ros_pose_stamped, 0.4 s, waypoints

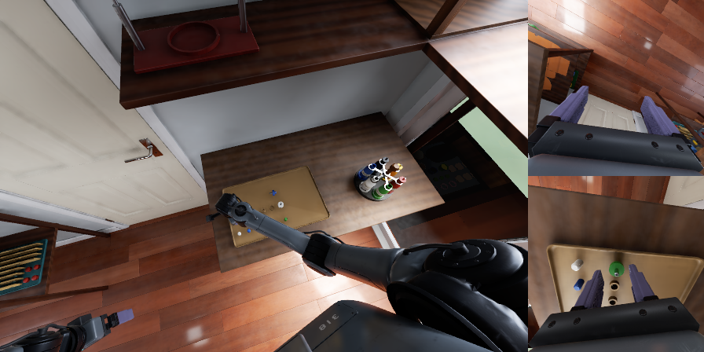R 449 -17 48, 0 0 -100, 100 3 0, 46. L 301 438 252, 0 0 -100, 0 100 0, 94. Base. Head -31 66. Camera 211 -31 942, 35 -22 -91, -52 -85 0
right_pose: {position: {x: 0.4485, y: -0.0175, z: 0.0479}, orientation: {x: -0.696, y: -0.718, z: 0.001, w: 0.000}}
right_gripper: {position: 0.0463}
left_pose: {position: {x: 0.3010, y: 0.4377, z: 0.2519}, orientation: {x: 0.000, y: -1.000, z: 0.000, w: 0.000}}
left_gripper: {position: 0.0940}
base: {forward: 0.0000, left: 0.0000, turn_left: 0.000}
head: {pan: -0.548, tilt: 1.144}

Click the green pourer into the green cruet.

right_pose: {position: {x: 0.4492, y: -0.0176, z: 0.0192}, orientation: {x: -0.696, y: -0.718, z: 0.000, w: 0.000}}
left_pose: {position: {x: 0.3012, y: 0.4376, z: 0.2519}, orientation: {x: 0.000, y: -1.000, z: 0.000, w: 0.000}}
head: {pan: -0.546, tilt: 1.144}
